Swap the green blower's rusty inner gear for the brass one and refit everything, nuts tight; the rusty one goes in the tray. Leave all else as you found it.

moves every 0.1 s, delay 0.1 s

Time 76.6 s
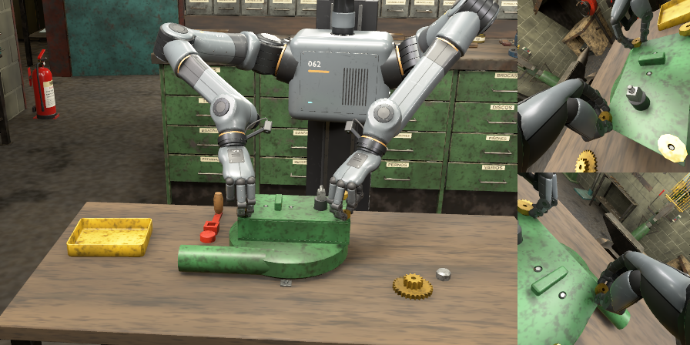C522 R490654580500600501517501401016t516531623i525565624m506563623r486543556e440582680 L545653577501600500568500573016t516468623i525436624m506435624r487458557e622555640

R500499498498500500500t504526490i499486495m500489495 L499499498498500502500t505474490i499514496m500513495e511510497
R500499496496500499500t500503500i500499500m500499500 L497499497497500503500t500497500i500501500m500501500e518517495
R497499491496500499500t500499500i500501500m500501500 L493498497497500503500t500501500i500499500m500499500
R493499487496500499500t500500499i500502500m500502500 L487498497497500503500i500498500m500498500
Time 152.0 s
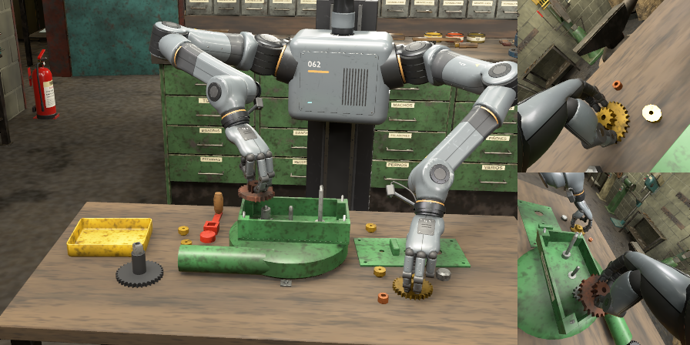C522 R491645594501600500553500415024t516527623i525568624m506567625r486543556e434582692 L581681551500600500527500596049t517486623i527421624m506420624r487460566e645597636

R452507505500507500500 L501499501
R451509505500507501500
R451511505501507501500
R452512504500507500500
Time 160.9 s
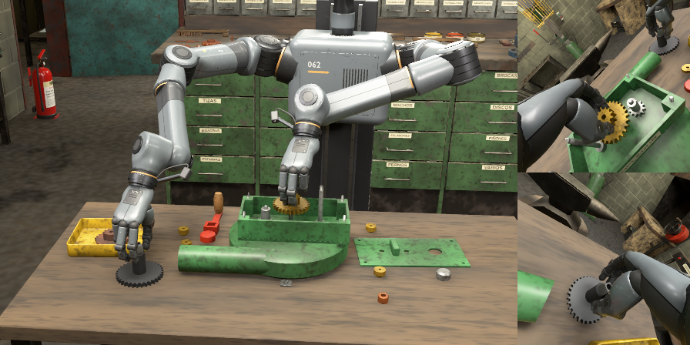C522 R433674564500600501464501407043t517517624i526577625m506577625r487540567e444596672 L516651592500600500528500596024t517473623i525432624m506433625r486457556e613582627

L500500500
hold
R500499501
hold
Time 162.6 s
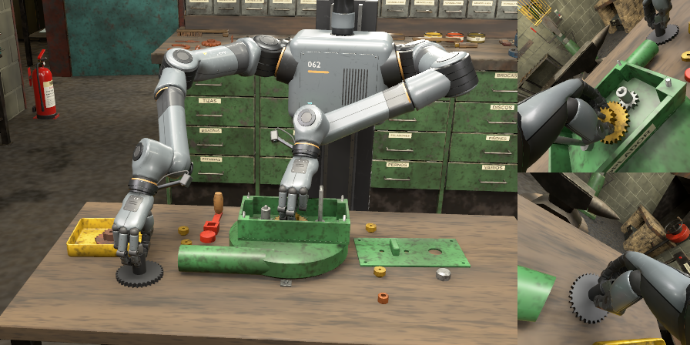C522 R433676564500600501464501407020t517530623i525567624m506566624r487540565e444597672 L516663592500600500528500596024t517473623i525432624m506433625r486457556e611588626

Rt508550468i497470487m500472485r500500497
Rr500500497
Rr500500497
Rr500500497
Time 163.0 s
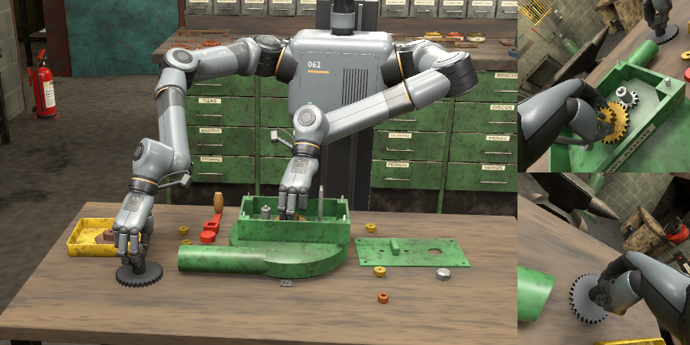C522 R433676564500600500464500407019t514530623i525566624m506566624r487540561e444597672 L516663592500600499528501596024t517473623i525432624m506433625r486457556e611588626

hold
Rt512550467m500471484r500501497
R500496500 L501501500t503471489i499516495m500516493
R500492500 Lt500501500i500501500m500501500
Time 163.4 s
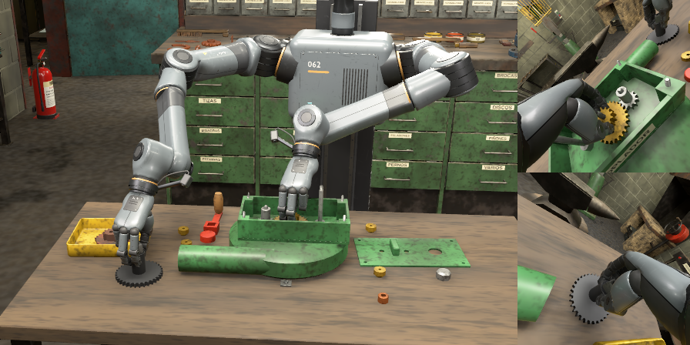C522 R433676564500600500464500407019t513530623i525565624m506566624r487541558e444597672 L516663592500600499528501596024t517473623i525432624m506433625r486457556e611588626

R500486500t513550467r500501499 L501500500i500499500m500499500
R502479500500499500500e499487502 Lt500501500i500498500m500498500
R505473502500496500500 Li500497500m500497500
R509465505500492500500 Lt500501500i500497500m500497500
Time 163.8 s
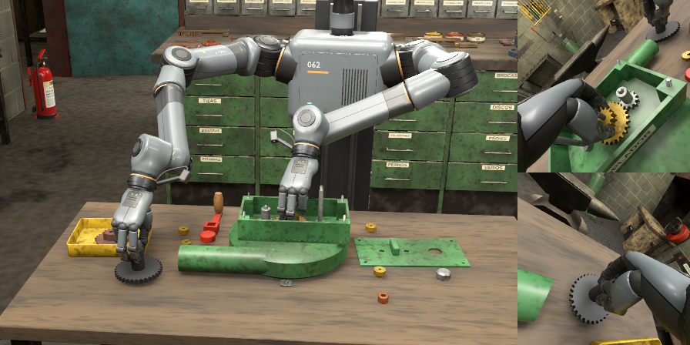C522 R433671564500600501466501406019t514531623i525566624m506566625r487542557e443593674 L516663591500600500528500596030t517477623i526430625m506431625r486457556e611588626

R514464508500487500500 L501494501t500508500i501491500m500492500r500502504
R519464510499481500500 L500486501t500514500i501488500m500488500r500503506
R523467513500478500500 L501476500t500510500i501491500m500491500r500502507
R524466513500477500500 L504467498t500504500i500497500m500496500r500501506
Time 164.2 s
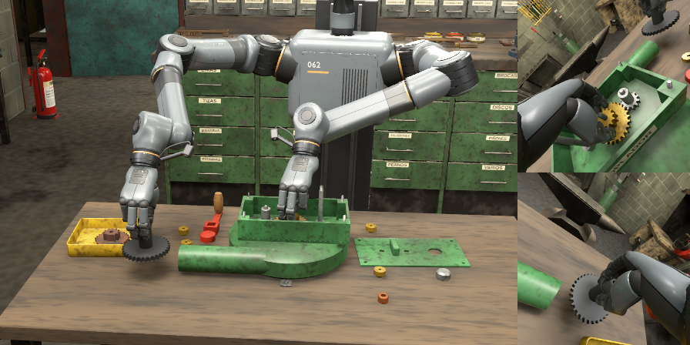C522 R439658567500600500488500401019t514531623i525566624m506566625r487542557e439586680 L516660591500600500528500596049t517486624i527420625m506421625r487459561e612586627

R524467513500477500500t513549468r500501500 L509462492t500499500i500502500e512478505
R524467513500477500500 L517460483500499500500i500502500
R524466513500477499500 L523464475r500500501
R524467513500477499500 L528472470500498500500r500500501
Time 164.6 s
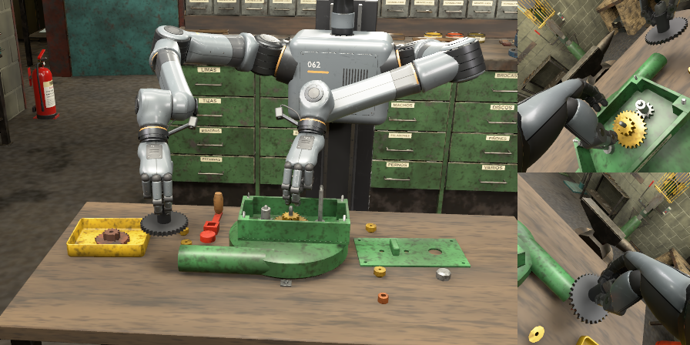C522 R449645573500600500522500402019t517531623i525566625m506565624r486543557e437582685 L521644586500600500528500596051t517487624i527420625m506420625r487460566e619578629

R524468513500478500500e500491504 L530488468500498500500
R523470512500479500500e501492501 L530509467500498500500
R519473510500482500500e501496499 L530524467500498500500
R515478508500485499500e502496498 L529529468500498500500
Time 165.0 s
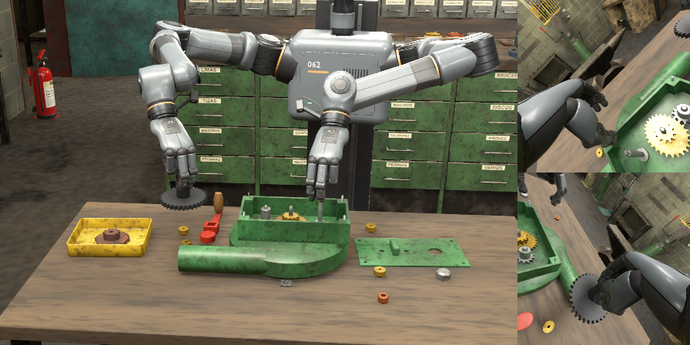C522 R459633578500600500552500414019t518530623i525566625m506565624r486543557e437580686 L534642572500600500525500597051t517487624i527420625m506420625r487460567e626580630

R510485506500490499500 L529530468499498500500
R505491503500496500500 L528529469499498500500
L529530469e504514499
L529530469499498500500e502513499
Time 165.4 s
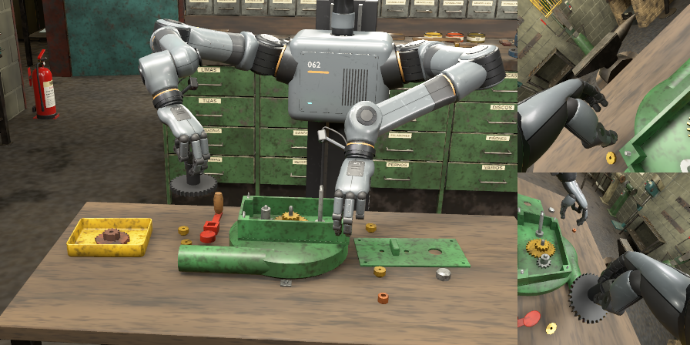C522 R462629580500600500562500421019t518530623i525566625m506565624r486543557e437579686 L547655558501600500522499598051t517487624i527420625m506420625r487460567e628587630

L528529470
L526527471500498500500
R501496501 L524523475
L519518481499499501500
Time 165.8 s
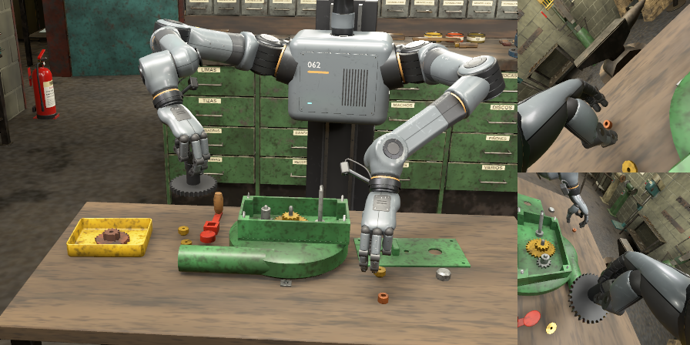C522 R462629580500600500561500421019t518530623i525566625m506565624r486543557e437579686 L559668544501600501520499598051t517487624i527420625m506420625r487460567e627594629

L512511488
L505504495499499500500
hold
hold
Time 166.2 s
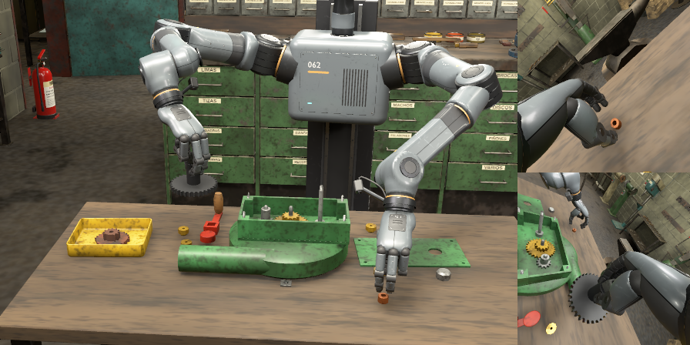C522 R462629580500600500561500421019t518530623i525566625m506565624r486543557e437579686 L563673540500600500518500598051t517487624i527420625m506420625r487460567e627596628

hold
L501507501t500495500i500505500m500506500
L501515501
L500519502i500505500m500506500
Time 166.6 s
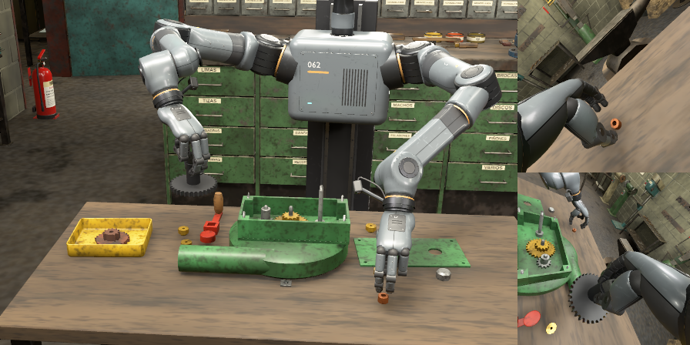C522 R462629580500600500561500421019t518530623i525566625m506565624r486543557e437579686 L563675540500600500518500598046t517485624i526422625m506423625r487460567e626599628

L500517501t500496500i500505500m500505500
Rt507549468i497469486 L501514501t500496500i500504500
L500508501i500503500e496501499
L501504501t500497500i500502500m500503499e497498499
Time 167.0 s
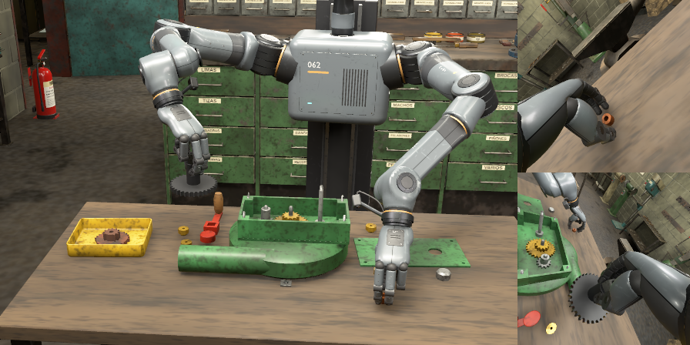C522 R462629580500600500561500421019t517530623i525566625m506565625r486543557e437579686 L563682540500600500518500598035t517480624i526428625m506429625r487460567e625602628

Lt500488498i499507499m500506498r500500498e499501499
Lt500498500i500501500m500501500r500500501
Lt500501500i500499500m500498500r500500501
Lm500496501r500500501
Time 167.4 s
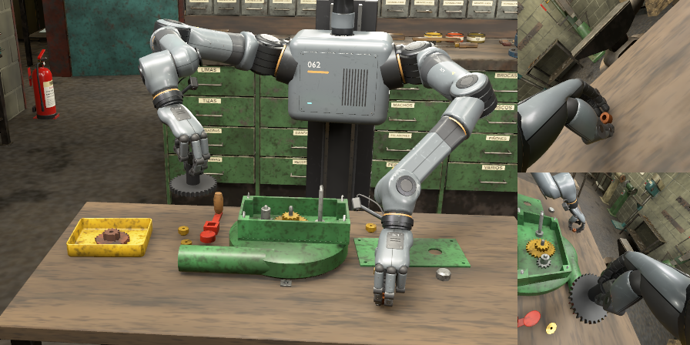C522 R462629580500600500561500421019t516531623i525566625m506565625r486543557e437579686 L563683540500600500518500598025t517473623i525432624m506432624r487460566e625602628

Li500498500
Lt500496500i500504500m500504500
hold
Li500504500m500505500
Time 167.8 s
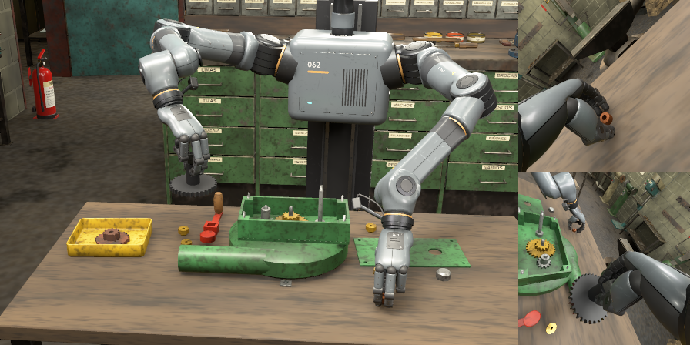C522 R462629580500600500561500421019t516531623i525566625m506565625r486543557e437579686 L563683540500600500518500598028t517475623i525431625m506431625r487460567e625602628

Lt500496500i500505500m500505500
Lm500505500
Lt500497500i500505500m500505500
Lt500497500i500505500m500505500
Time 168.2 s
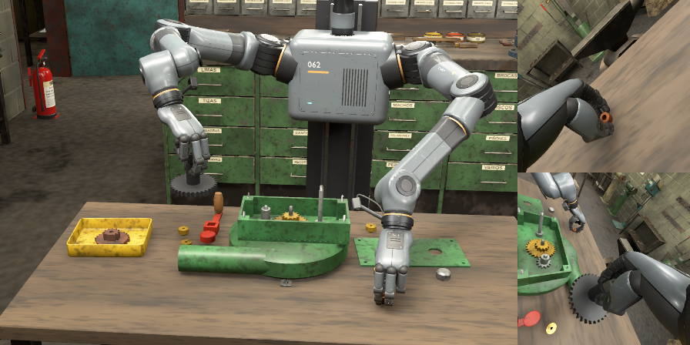C522 R462629580500600500561500421019t516531623i525566625m506565625r486543557e437579686 L563683540500600500518500598017t517471623i525437625m506437624r487460567e625602628

Lt500501500i500501500m500505500
Lt500491497i500504498m500504498r500500499
Lt502480493i499508497m500507496r500500497
Lt502475491i499510496m500509495
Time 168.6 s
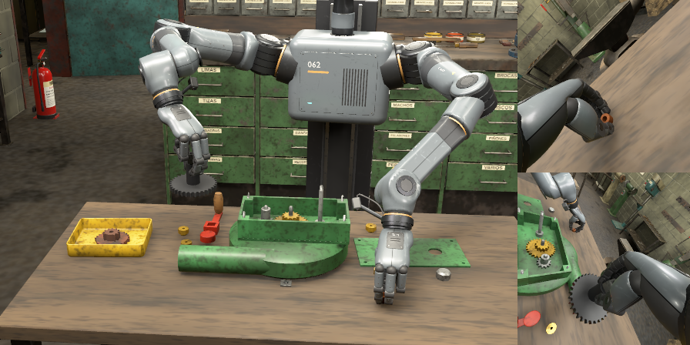C522 R462629580500600500561500421019t516531623i525566625m506565625r486543557e437579686 L563683540500600500518500598014t517470623i525439624m506440625r487460566e625602628

Li499511496r500500497
Li499512496m500511495r500500497
Lr500500497
Lt503477492i499512496r500500497
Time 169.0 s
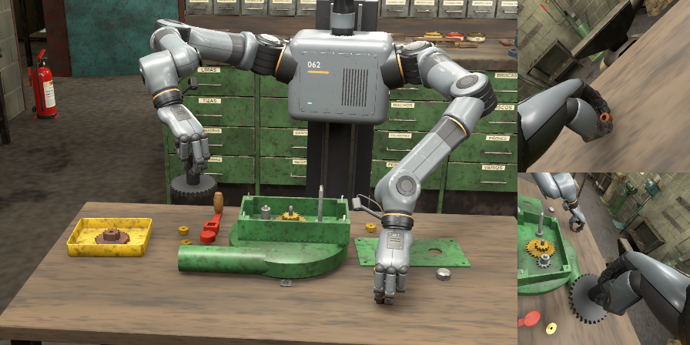C522 R462629580500600500561500421019t516531623i525566625m506565625r486543557e437579686 L563683540500600500518500598012t517468623i525439624m506440624r487460562e625602628

Lt503476491r500500497
Li499513495m500512494
L500495501t504475490r500499497
Rt511549468 L500490501
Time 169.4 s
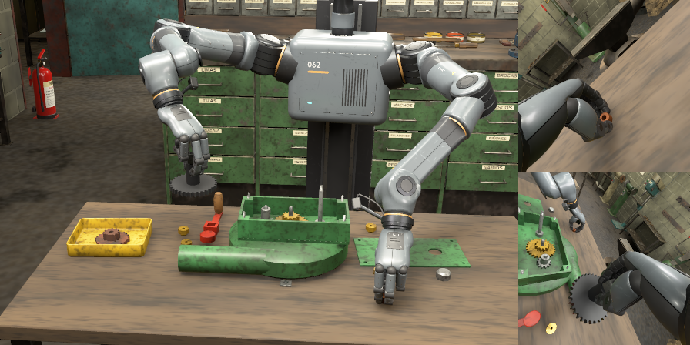C522 R462629580500600500561500421019t516531623i525566625m506565625r486543557e437579686 L563683540500600500518500598012t517468623i525439624m506440624r487460559e625601628

L500482502
L498475505r500499499
L490471512500501500500
L481470523500502500500
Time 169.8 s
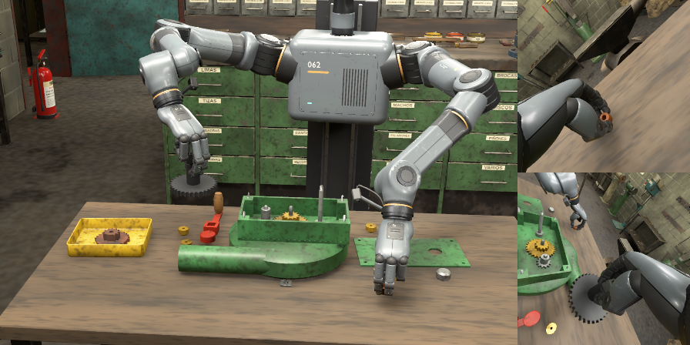C522 R462629580500600500561500421019t518531623i525566625m506565625r486543557e437579686 L562675541500600500518500598012t517468623i525439624m506440624r487458557e627597629

L474472531e503479502
L471474535500502500500e500482501
L470474537e499485501
L470474537500502500500e496487500
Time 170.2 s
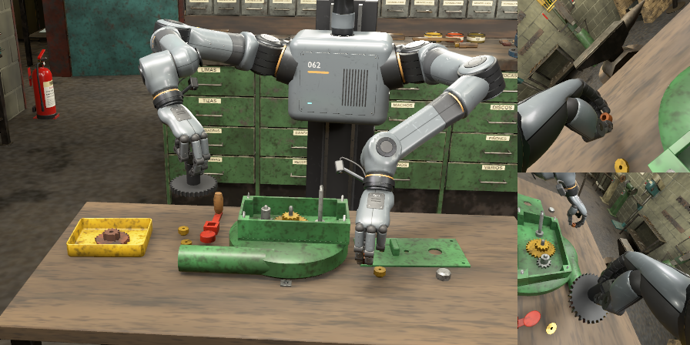C522 R462629580500600500561500421019t518531623i525566625m506565625r486543557e437579686 L550663554500600499521501598012t517468623i525439624m506440624r487458557e628589629

L470475536500502500500e493486500
L470475536501502500500
L470476536501502500500
L469476537500502500500
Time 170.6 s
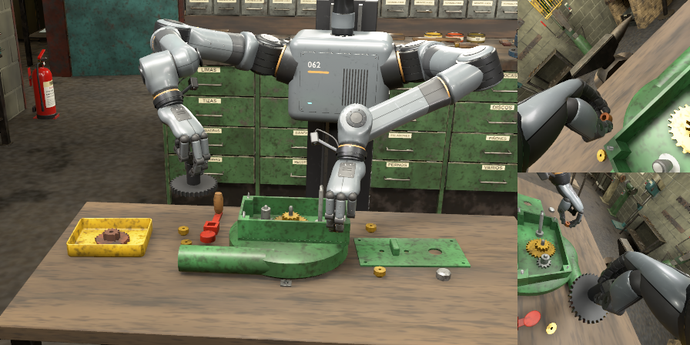C522 R462629580500600500561500421019t518531623i525566625m506565625r486543557e437579686 L536652569500600499524501597012t517468623i525439624m506440624r487458557e625583629

L469479538500503500500e483487499
L468482538
Rt508549469 L470493536501502500500
L476507530
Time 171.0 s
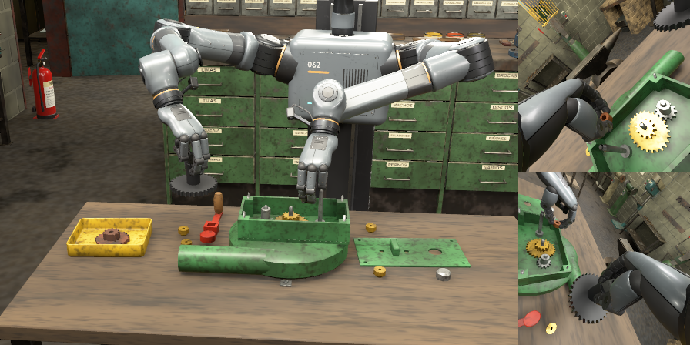C522 R462629580500600500561500421019t518531623i525566625m506565625r486543557e437579686 L522644585500600499527501596012t517468623i525439624m506440624r487458557e617580628

L485515518500501500500
L494517508
L499513503
L501509501
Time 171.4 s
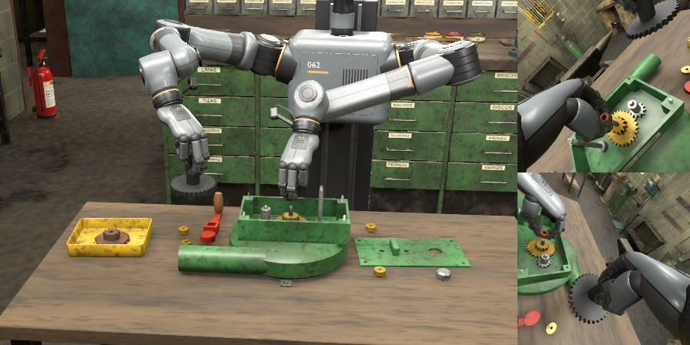C522 R462629580500600500561500421019t517531623i525566625m506565625r486543557e437579686 L516651592500600500528500596012t517468623i525439624m506440624r487458557e613583627

L501507501e499500500
L501507501
L500504501
L501502500
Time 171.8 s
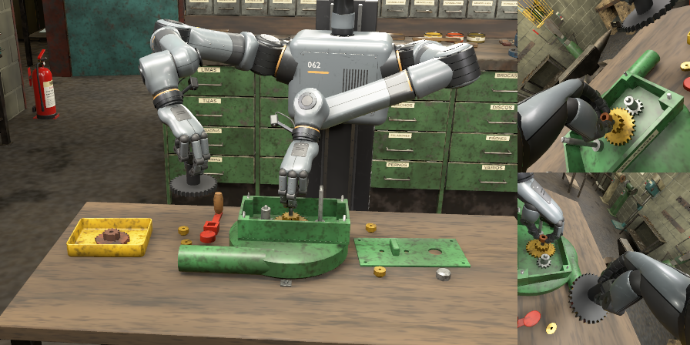C522 R462629580500600500561500421019t517531623i525566625m506565625r486543557e437579686 L516654592500600500528500596012t517468623i525439624m506440624r487458557e612584627

hold
hold
hold
L501504502
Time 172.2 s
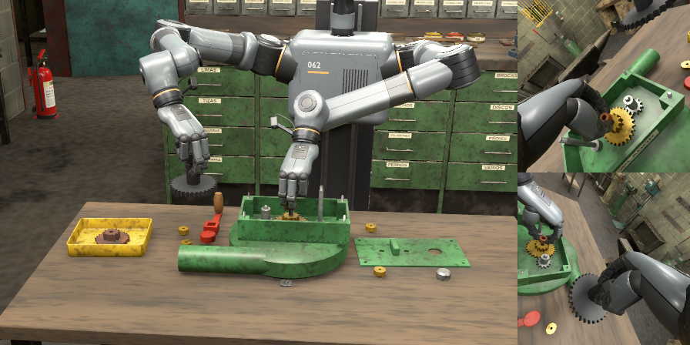C522 R462629580500600500561500421019t517531623i525566625m506565625r486543557e437579686 L516654592500600500528500596012t517468623i525439624m506440624r487458557e612584627

L501510502
L501510501
L501507501
hold
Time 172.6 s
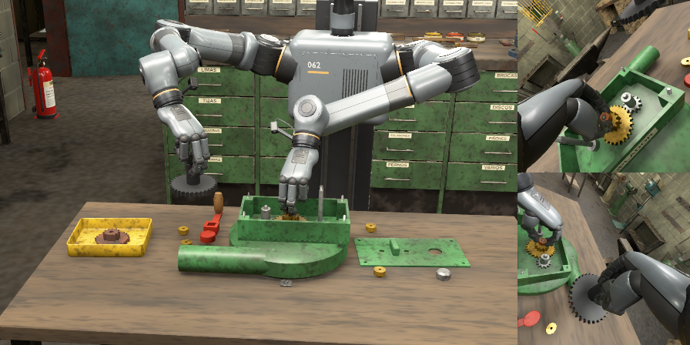C522 R462629580500600500561500421019t517531623i525566625m506565625r486543557e437579686 L516658592500600500528500596012t517467623i525439624m506440624r487458557e612586627

hold
hold
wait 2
L501499502
hold
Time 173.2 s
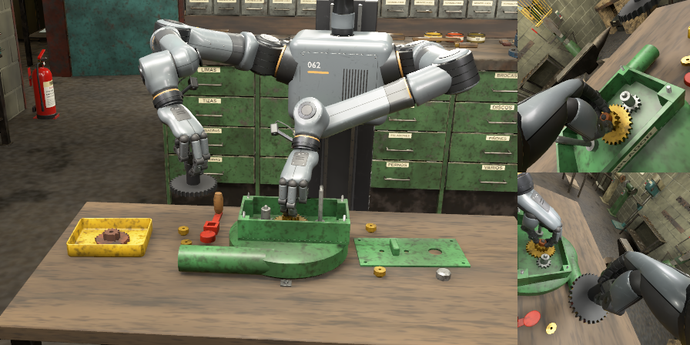C522 R462629580500600500561500421019t517531623i525566625m506565625r486543557e437579686 L516659592500600500528500596012t517467623i525439624m506440624r487458557e612586627

hold
Lt501487496i499507498m500507497
L501498502t500501500i500501500m500501500
Li500499500m500499500
R503496502 Lt500501500i500499500m500499500
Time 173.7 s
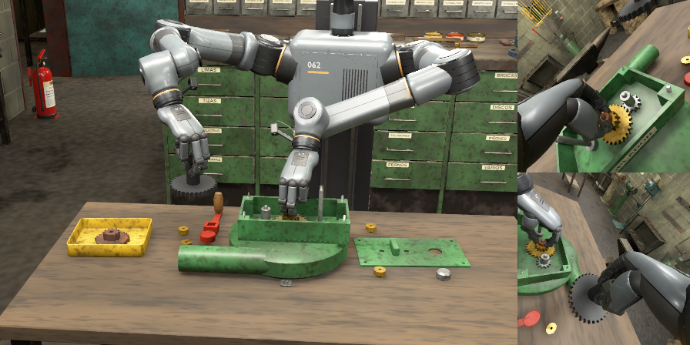C522 R462629580500600500561500421019t517531623i525566625m506565625r486543557e437579686 L516659592500600500528500596015t517469623i525438625m506439625r487458557e612586627

R510496503 Lt500501500i500498500m500498500
R519496504 L501497501t500502500i500498500m500498500
R528495505 L501489501t500508500i501492499m500491499r500501504
R533496506 L502479501500501500500m500491499r500502506
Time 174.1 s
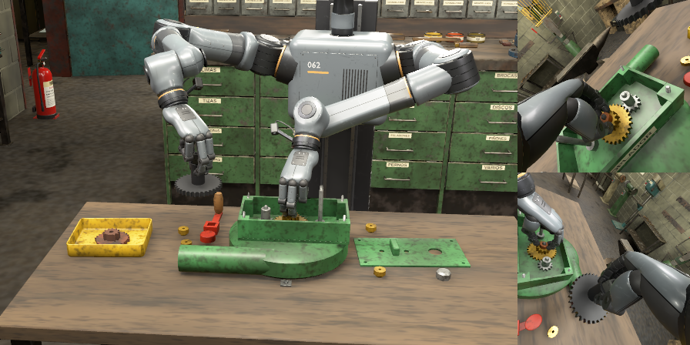C522 R467629581500600500561500421019t517531623i525566625m506565625r486543557e437579687 L516658592500600500528500596019t517471623i525435625m506436625r487458557e612586627

R536496506499500500500e502493499 L509470501500505500500i500495500m500494500r500502506
R538497507e502493499 L519464500500511500500t500502501r500501506
R539496507t507549469e503495497 L532464500500519500500
R539496507e504496495 L542468500500524500500
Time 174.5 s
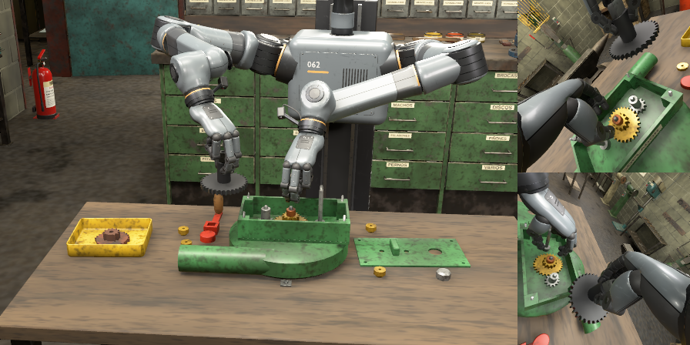C522 R483629583500600500561500421019t517531623i525566625m506565625r486543557e438576686 L522645592500600500540500592033t517478623i526429624m506428625r487460564e625578630

R539496506499499500500e505495494 L548473500500528500500r500500501
R539496506e505496493 L549480499500529500500r500500501
R538497507499500500500e506496492 L546502499500527500500
R537497506e507495491 L542524500501526500500
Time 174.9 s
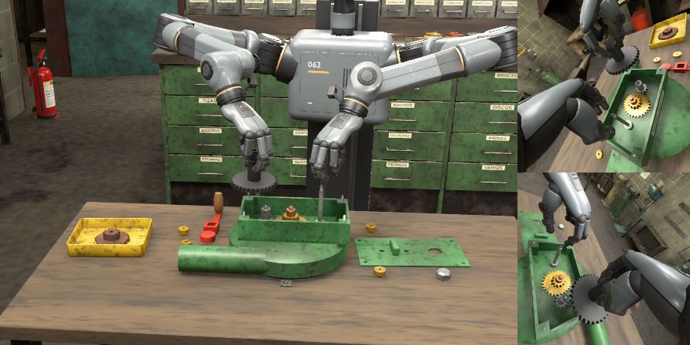C522 R500628586500600499562499421018t513531622i525565624m506566625r486543557e441575683 L542635592500600499573501568033t517478624i526429625m506429625r487460566e647575642

R538497506499500499500t513549470m500470483e508495490 L540537499501524500500
R538497506e510494488 L539539498500523500500
R538497506499500500500 L539539499500523500500
R537496506 L538538500500523499500
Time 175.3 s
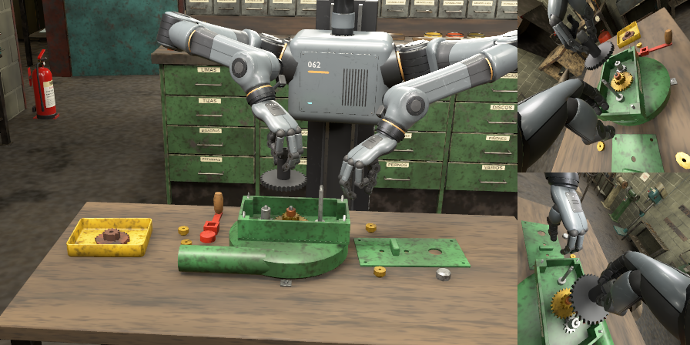C522 R516629588500600498562498421019t514531623i525565625m506566625r486543557e445573678 L559651591500600500593500538033t517478624i526429624m506429625r487460567e656581647

R535496507 L536537500499522499500
R531497506499500500500t513549469 L533535500500521500500
R523500504 L527528500500517500500
R516502503 L520520501500513500500
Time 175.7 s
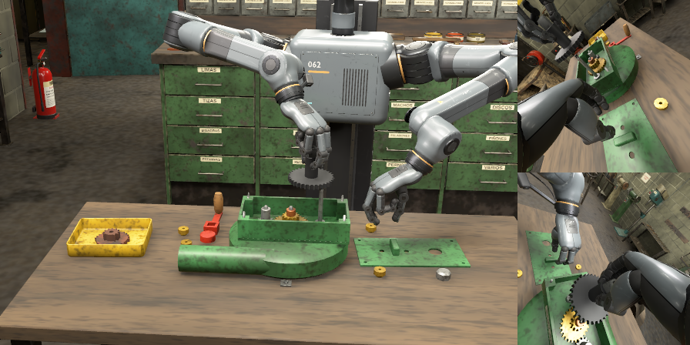C522 R530628591500600497562498421019t515530623i525566625m506565625r486543557e449572672 L575667591500600500600500507033t517478624i526429625m506429625r487460567e659588648

R507501502 L510510501
L503503501500502499500
hold
hold
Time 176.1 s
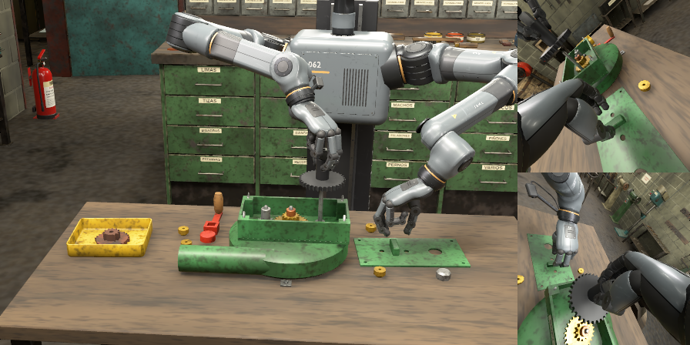C522 R533630591500600497562498421019t518530623i525566625m506564625r486543557e450573671 L578671592500600501600500498033t517478624i526429625m506429625r487460567e659590648

L500499501499500500500
hold
R500498501499499500500
R500499501498497500500
